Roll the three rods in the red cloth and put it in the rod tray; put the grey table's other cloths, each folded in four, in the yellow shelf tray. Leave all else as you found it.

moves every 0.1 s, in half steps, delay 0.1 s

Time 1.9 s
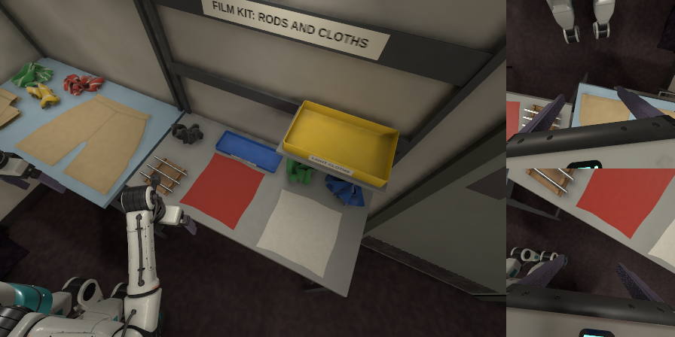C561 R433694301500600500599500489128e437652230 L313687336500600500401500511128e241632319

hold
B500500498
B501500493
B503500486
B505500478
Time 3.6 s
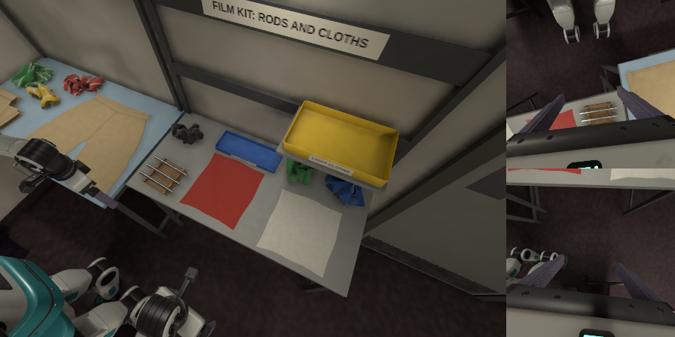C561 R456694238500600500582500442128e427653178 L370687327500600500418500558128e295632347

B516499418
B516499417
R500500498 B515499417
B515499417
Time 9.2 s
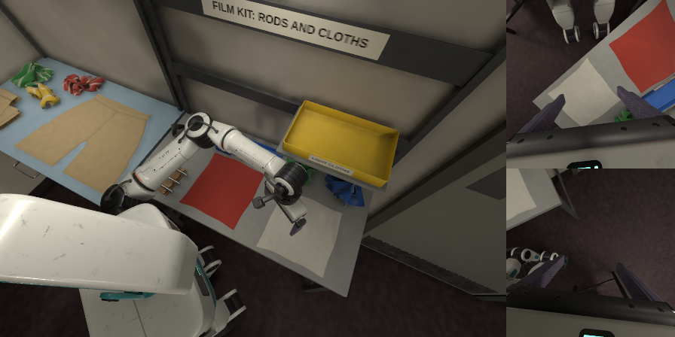C561 R571694199500600500556500417128e517652147 L521687313500600500444500583128e464632356

B510501578
B509501576
B508501572
B508500567
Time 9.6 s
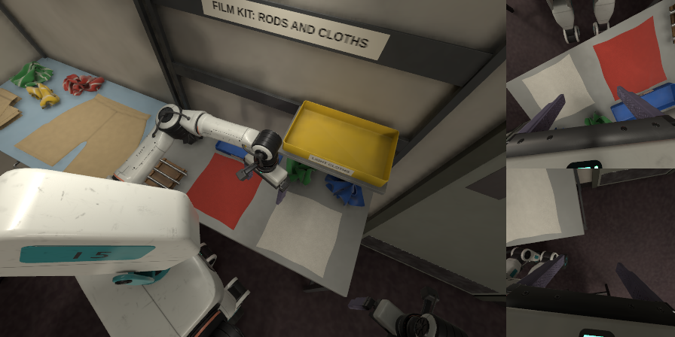C561 R583694238500600500574500433128e543652174 L507687336500600500426500567128e441632364

R500500498 B508500562
B507500556
B506500549
R500498498 B505500542
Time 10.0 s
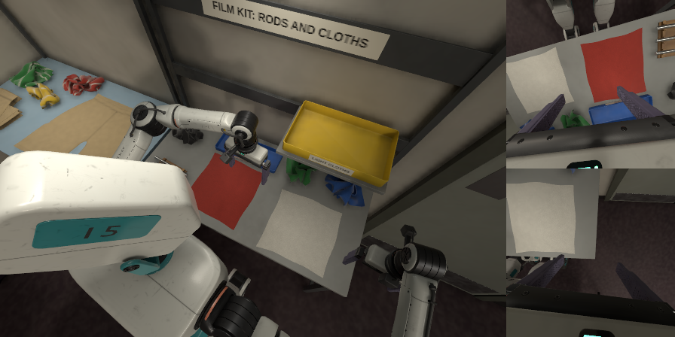C561 R586694268500600500585500448128e559652200 L493687351500600500415500552128e422632367

B504500534
L502500500 B503500525
R500500498 B502500517
R501500496 L502500498 B501500508
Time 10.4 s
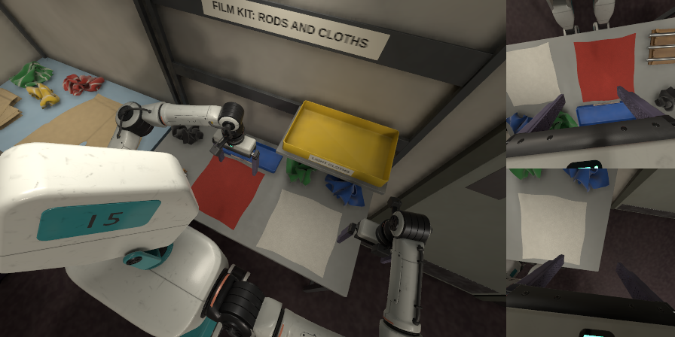C561 R585694284500600500590500456128e565652215 L485687358500600500410500544128e412632367

hold
hold
hold
hold
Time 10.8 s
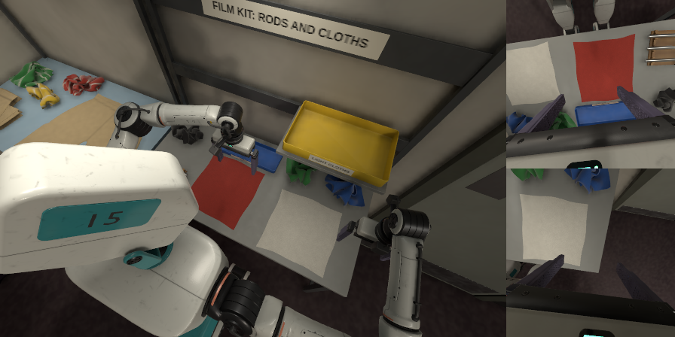C561 R585694285500600500590500457128e566653217 L485687358500600500410500543128e411632367

L460502514500486500492
L420506526500470500483
L402510532500464500500
L408512531498464500475
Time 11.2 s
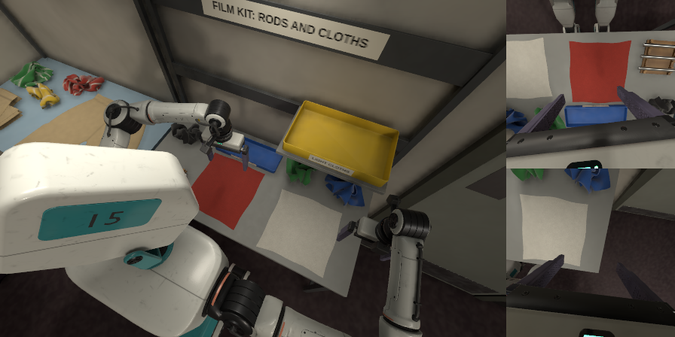C561 R585694285500600500590500457128e566653217 L473688362500600500405500530128e402632369

L414512527498466500500
L416514527500466502492
L418516527500464502500e420504498
L422518526498464502491
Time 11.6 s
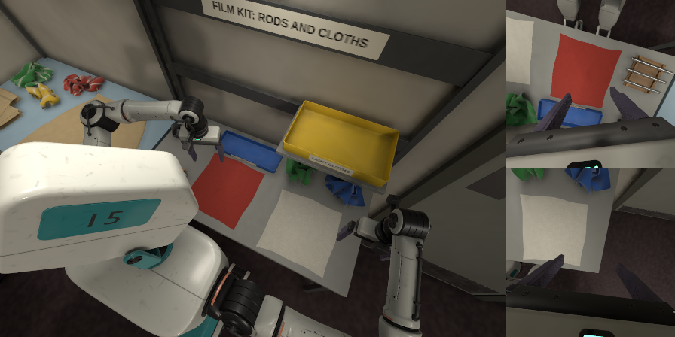C561 R585694285500600500590500457128e566653217 L454691368500600501400500504095e382635372

L425520525498466500500
L427522525500466500492
L431522524500466502500
L435524523498466502492
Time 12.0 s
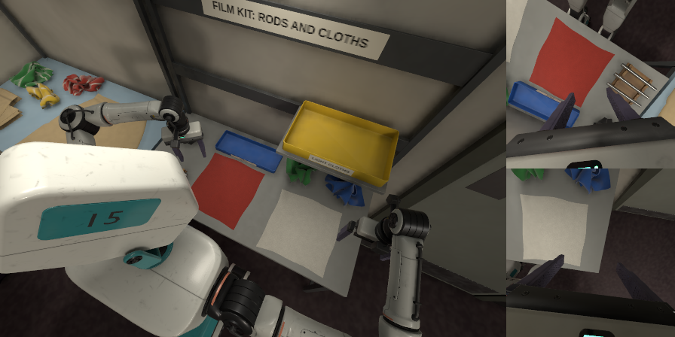C561 R585694285500600500590500457128e566653217 L438695374501600500403501477078e365638370

L439526522498464502500
L441526520500464502491
L443526520500466500500
L447528519500466500492
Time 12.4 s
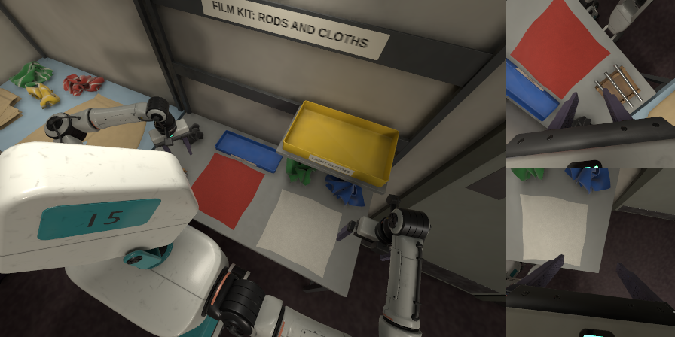C561 R585694285500600500590500457128e566653217 L425701378500600500412500452061e352642367

L451530520500466500500
L455530519500466502491e465510480
L458530516500466502500e470508482
L462530516500466500492
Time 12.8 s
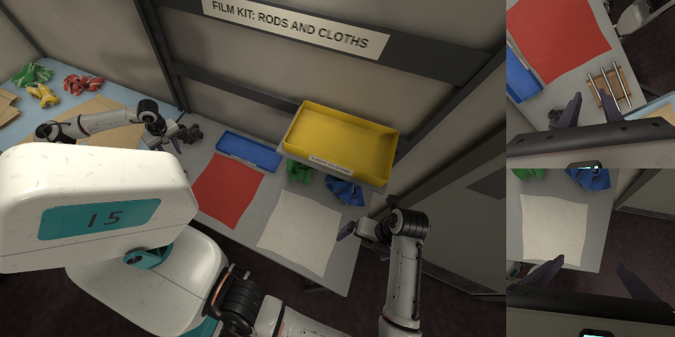C561 R585694285500600500590500457128e566653217 L414708382500600500428500430044e343646362

L464532515500464500500
L466532515500466500500
L470536514500480500500
L472540514
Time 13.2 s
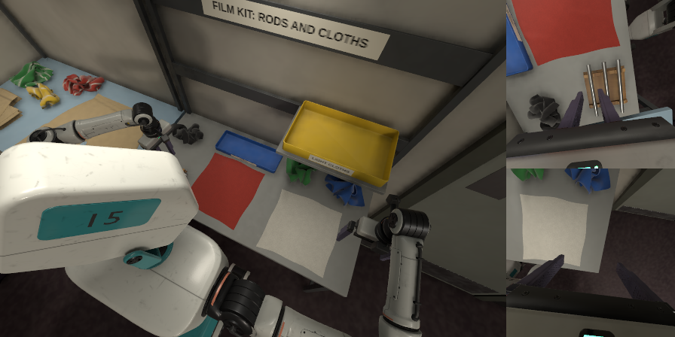C561 R585694285500600500590500457128e566653217 L406715386500600499448500415036e337649358

L474546513
L478548511
L483546507
L489544506
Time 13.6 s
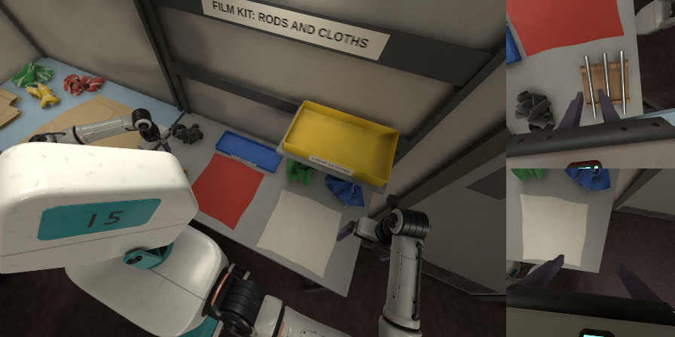C561 R585694285500600500590500457128e566653217 L401725388500600499448499414036e334653356

L495538503
L498532502
L500528500
L500524500
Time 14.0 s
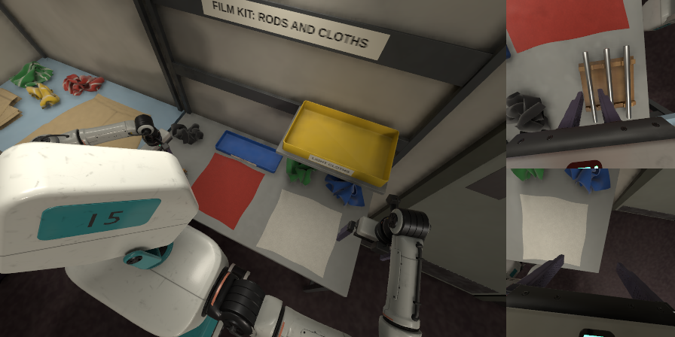C561 R585694285500600500590500457128e566653217 L400733389500600499448500414036e333655356

L500514500
hold
hold
hold
L500508500502500502500
